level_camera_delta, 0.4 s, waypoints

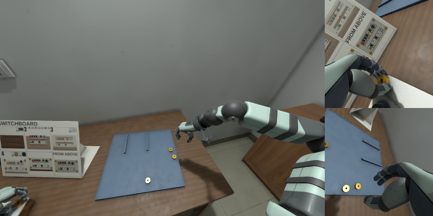R 106 440 348, 0 100 -1, -87 0 49, 35, tips 13 15 104, 20 63 105, 5 63 105, -9 34 56. L -579 567 127, 0 100 -1, -26 -1 -97, 16, tips 13 -26 104, 21 -53 105, 5 -56 105, -9 -34 50. Base. Camera 1410, 0 58 81, 100 0 0

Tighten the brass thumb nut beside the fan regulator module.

R500500500500500500501t500500500i500499500m500500500r500500499 L498498501501540500501t500501500i500499499m500499500r500500501 B500500500
